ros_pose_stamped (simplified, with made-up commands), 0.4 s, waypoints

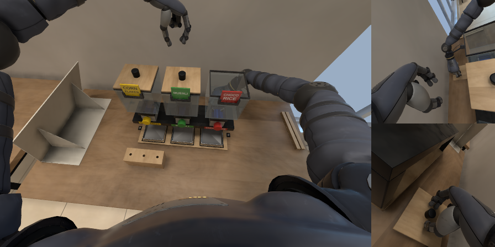R 596 -275 772, 0 0 -100, 15 99 0, 36, tips 15 21 124, 24 72 125, 6 72 125, -10 40 66, -21 39 59. L 605 -58 1155, -1 -1 -100, -27 96 0, 34, tips 15 -22 125, 24 -72 126, 7 -71 125, -10 -41 66, -22 -40 59. Base. Camera 118 -11 1406, 52 -8 -85, -16 -99 0
right_pose: {position: {x: 0.5965, y: -0.2752, z: 0.7715}, orientation: {x: 0.076, y: 0.997, z: 0.002, w: 0.001}}
right_gripper: {position: 0.0361}
right_thumb: {thumb_x: 0.0146, thumb_y: 0.0213, thumb_z: 0.1244}
right_index: {index_x: 0.0237, index_y: 0.0723, index_z: 0.1254}
right_middle: {middle_x: 0.0063, middle_y: 0.0724, middle_z: 0.1253}
right_ring: {ring_x: -0.0100, ring_y: 0.0401, ring_z: 0.0660}
right_little: {little_x: -0.0215, little_y: 0.0393, little_z: 0.0594}
left_pose: {position: {x: 0.6055, y: -0.0576, z: 1.1553}, orientation: {x: 0.137, y: -0.991, z: 0.002, w: 0.006}}
left_gripper: {position: 0.0337}
left_thumb: {thumb_x: 0.0155, thumb_y: -0.0224, thumb_z: 0.1247}
left_index: {index_x: 0.0240, index_y: -0.0716, index_z: 0.1257}
left_middle: {middle_x: 0.0065, middle_y: -0.0707, middle_z: 0.1250}
left_ring: {ring_x: -0.0103, ring_y: -0.0407, ring_z: 0.0658}
left_little: {little_x: -0.0218, little_y: -0.0396, little_z: 0.0592}
base: {forward: 0.0000, left: 0.0000, turn_left: 0.000}

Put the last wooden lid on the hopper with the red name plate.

right_pose: {position: {x: 0.5962, y: -0.2747, z: 0.7702}, orientation: {x: 0.076, y: 0.997, z: 0.002, w: 0.001}}
right_gripper: {position: 0.0264}
right_thumb: {thumb_x: 0.0146, thumb_y: 0.0273, thumb_z: 0.1244}
right_index: {index_x: 0.0237, index_y: 0.0673, index_z: 0.1253}
right_middle: {middle_x: 0.0063, middle_y: 0.0674, middle_z: 0.1253}
right_ring: {ring_x: -0.0100, ring_y: 0.0406, ring_z: 0.0656}
right_little: {little_x: -0.0212, little_y: 0.0393, little_z: 0.0595}
left_pose: {position: {x: 0.6053, y: -0.0577, z: 1.1555}, orientation: {x: 0.137, y: -0.991, z: 0.002, w: 0.006}}
left_gripper: {position: 0.0342}
left_thumb: {thumb_x: 0.0154, thumb_y: -0.0226, thumb_z: 0.1247}
left_index: {index_x: 0.0240, index_y: -0.0725, index_z: 0.1257}
left_middle: {middle_x: 0.0065, middle_y: -0.0708, middle_z: 0.1249}
left_little: {little_x: -0.0211, little_y: -0.0397, little_z: 0.0587}
base: {forward: -0.0002, left: 0.0000, turn_left: 0.000}
